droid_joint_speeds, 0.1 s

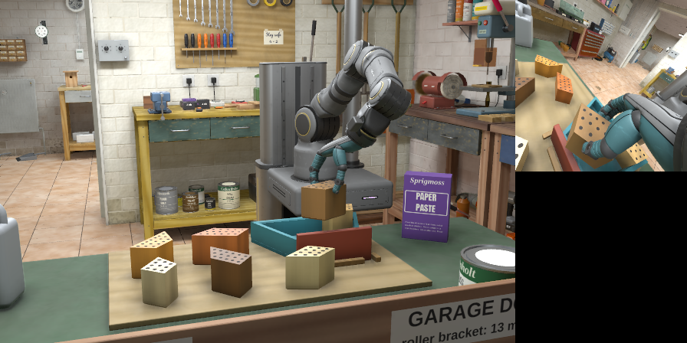R joints -20 44 -39 73 -8 90 147, 484 -142 1017, 14 -26 -96, -90 -43 -2, 43, tips 12 11 104, 18 66 105, 3 67 105. Torso joints 569. Base. Camera 1501 -549 1286, -95 25 -21, 25 97 -1

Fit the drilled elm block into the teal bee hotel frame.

[0.24, 0.21, -0.04, -0.31, 0.30, 0.39, 0.37, 0.64, 0.000, 0.000, 0.000, 0.000, 0.000, 0.000, 0.000, 0.000, 0.000, 0.000, 0.000, 0.000, 0.00]
